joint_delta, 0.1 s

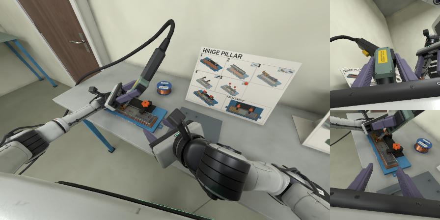R joints 43 14 -67 140 -164 93 43, 356 92 998, 57 58 -58, 72 -69 0, 68. L joints 37 46 -48 67 2 87 -116, 486 192 1067, 1 -86 52, -99 -8 -12, 56. Torso joints 366. Base. Head 12 48. Camera 148 17 1333, 66 13 -74, 20 -98 0

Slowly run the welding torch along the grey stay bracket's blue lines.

R500501500502500500500500 L512487497489491516503490 B500500500 E500500
